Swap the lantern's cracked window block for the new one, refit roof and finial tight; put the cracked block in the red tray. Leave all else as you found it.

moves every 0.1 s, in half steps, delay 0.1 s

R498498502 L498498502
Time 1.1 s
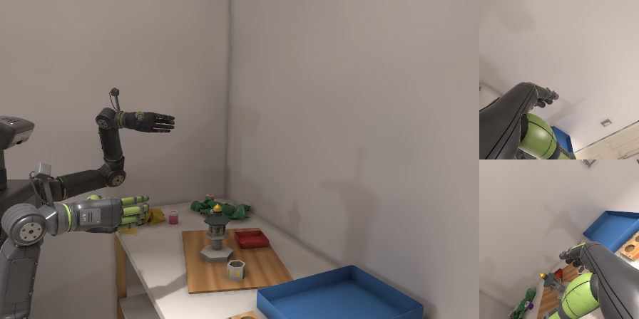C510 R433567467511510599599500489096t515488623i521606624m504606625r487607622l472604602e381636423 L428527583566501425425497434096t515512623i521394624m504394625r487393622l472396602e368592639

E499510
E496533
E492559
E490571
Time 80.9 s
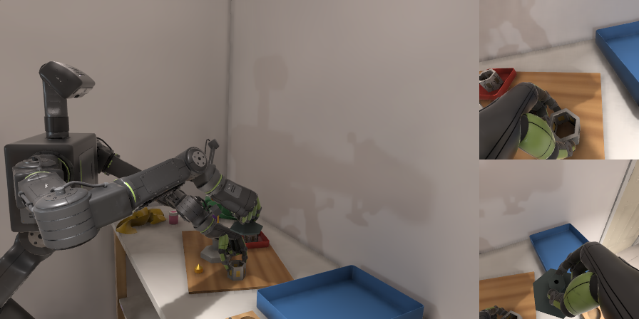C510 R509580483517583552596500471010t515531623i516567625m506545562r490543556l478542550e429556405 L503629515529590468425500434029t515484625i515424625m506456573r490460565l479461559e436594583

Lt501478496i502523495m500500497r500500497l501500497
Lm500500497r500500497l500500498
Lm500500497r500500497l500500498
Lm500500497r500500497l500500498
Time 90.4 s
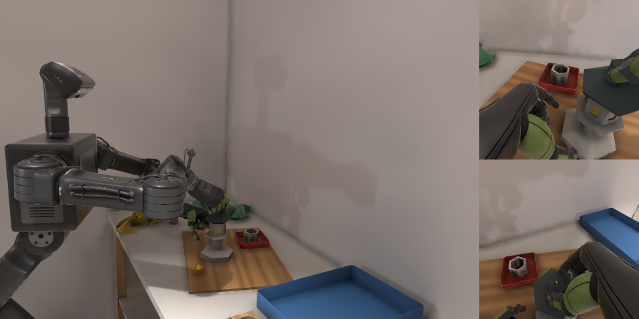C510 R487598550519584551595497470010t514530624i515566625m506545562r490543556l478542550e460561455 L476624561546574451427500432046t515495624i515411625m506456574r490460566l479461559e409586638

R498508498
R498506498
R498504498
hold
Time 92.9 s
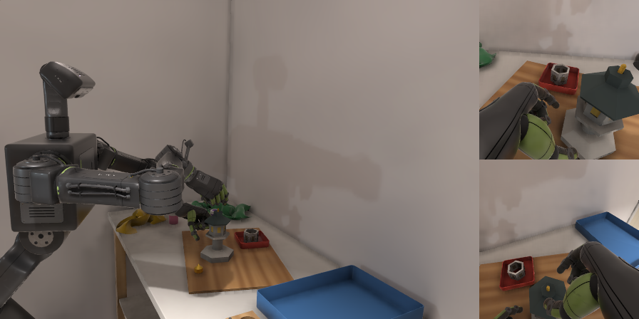C510 R485589546519584551595497470028t515517624i515576625m506544574r490541566l479540558e459557452 L476624561546574451427500432046t515495624i515411625m506456574r490460566l479461559e409586638

Rt500497501i500504501m500500505
Rt500488502i503514502m499504523
Rt500478500i505523500m499527543
Rt500476498i506522498m500552543
R498498498t500482497i506515497m501555525l500499501
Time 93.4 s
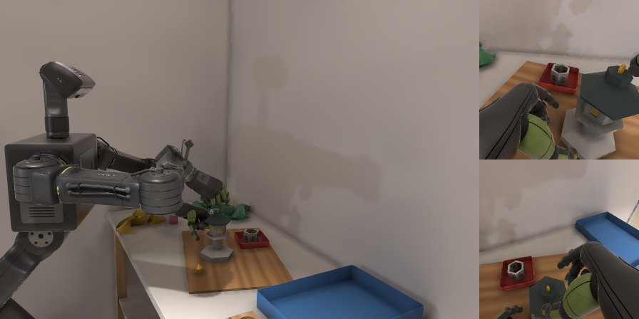C510 R485589546519584551595497470061t515501626i519595626m505558610r490541566l479540559e459557452 L476624561546574451427500432046t515495624i515411625m506456574r490460566l479461559e409586638

Rm501534506
Rm501516500
hold
R498498498498498500500t500505501i500492501m500492500
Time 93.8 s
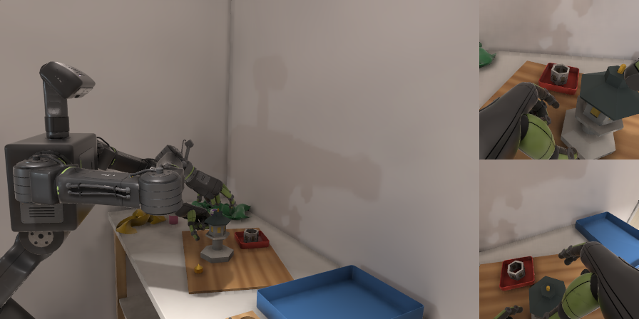C510 R485589546518584551595497470096t515488623i524606624m506603625r490541566l479539560e459557452 L476624561546574451427500432046t515495624i515411625m506456574r490460566l479461559e409586638

R497500493496496499500t500512501i500484501m500488500
R494504489496494499500t500515501i500485501m500488500
R489508480492488499500t500513500i500488500m500488500
R486514472486480498500t500512500i500487500m500488500
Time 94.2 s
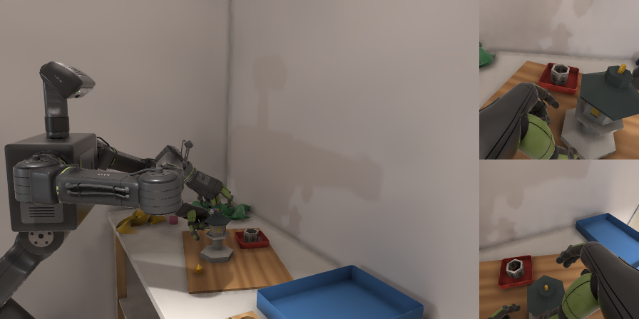C510 R484590544517585549596496474075t515501624i524590625m506593625r490541566l479539560e458556449 L476624561546574451427500432046t515495624i515411625m506456574r490460566l479461559e409586638

R485518463482476499500t500513500i500488500m500488500
R482524459480472499500t500513500i500489500m500488500
R482526461480470499500t500510500i500495500m500495500
R483530465480470499500t500503500i500497500m500495500
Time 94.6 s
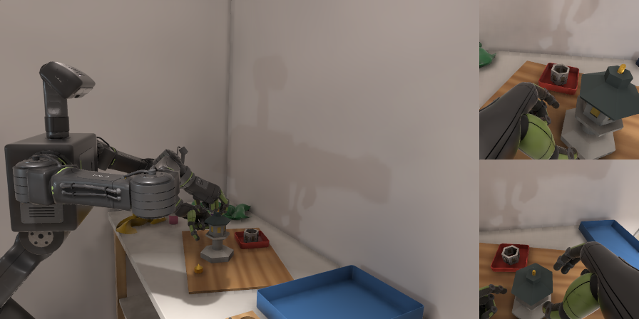C510 R482595537510591540599493490048t515515624i524577625m506579625r490541566l479539560e456556442 L476624561546574451427500432046t515495624i515411625m506456574r490460566l479461559e409586638

R484536469480470499500t500502500m500497500
R486540472478470499500i500498500m500498500l500500499
R486542474478472499500t501508499i500495499m500496499r500500498l500501498
R487542476480472499500t500503500i500498500m500498500r500499500l501500500
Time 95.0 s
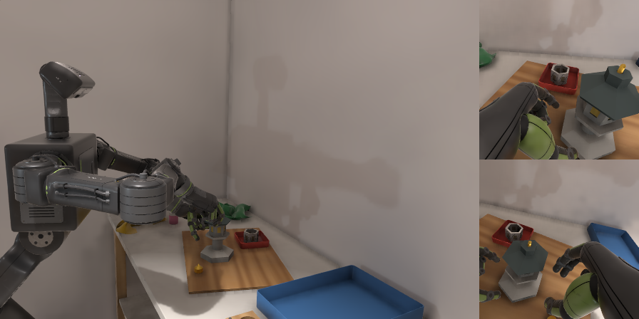C510 R479603530504596527599493514039t515519624i524573625m506574625r490541566l479539560e453556435 L476624561546574451427500432046t515495624i515411625m506456574r490460566l479461559e409586638

R487544476480470499500t500499500i500501500m500500501
R487546476480470499500m500502501l500500501
R487546478480472499500m500501500r500500501
R489546482482476497500
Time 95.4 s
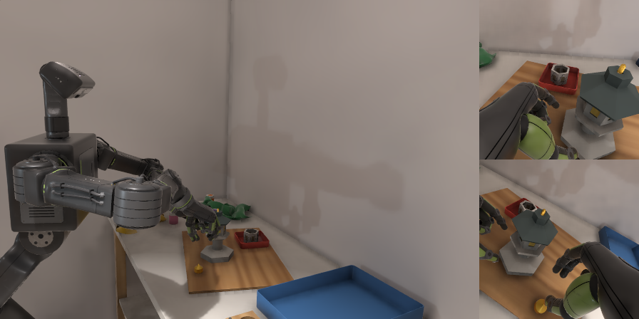C510 R476613524500599511593496536037t515521624i524572625m506573626r490540566l479539559e452558432 L476624561546574451427500432046t515495624i515411625m506456574r490460566l479461559e409586638

R492550487488482498500
R494548489492488499500
R495538493e501508504
R496524497498500500500e502508502
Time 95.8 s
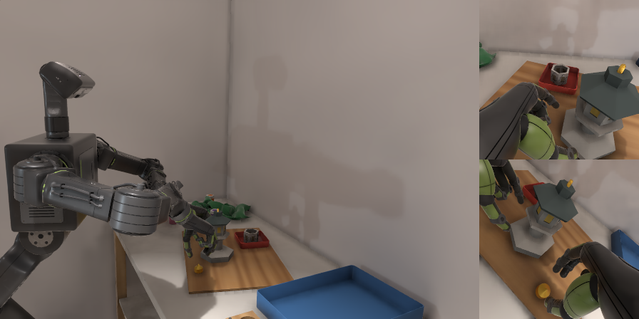C510 R475624520500600501587500549038t515520624i524573625m506573625r490540566l478539560e451561431 L476624561546574451427500432046t515495624i515411625m506456574r490460566l479461559e409586638

R498510500e502504502
R498502500500500500500e500504500
Re500502500
hold
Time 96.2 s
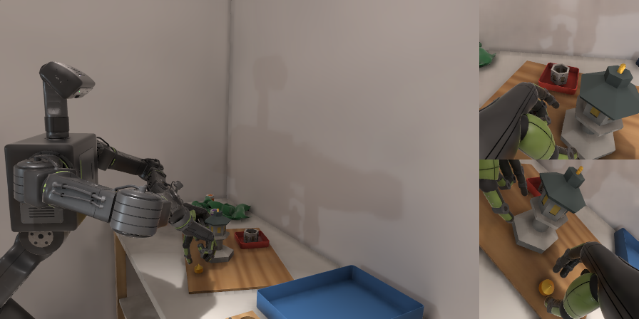C510 R475628520500600500587500550038t515520624i524573625m506573625r490540566l478539560e451562432 L476624561546574451427500432046t515495624i515411625m506456574r490460566l479461559e409586638

hold
hold
R498498502
hold
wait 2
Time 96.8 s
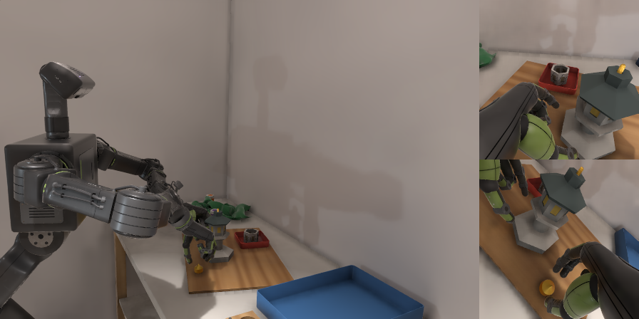C510 R475628520500600500587500550038t515520624i524573625m506573625r490540566l478539560e451562432 L476624561546574451427500432046t515495624i515411625m506456574r490460566l479461559e409586638

R498506500 L503500492
R500514500 L510504485
R500526500 L520510475
R498534500t500506500i500495500m500494500 L527514468500498500500
R498530498t500502500i500499500m500499500 L527516468
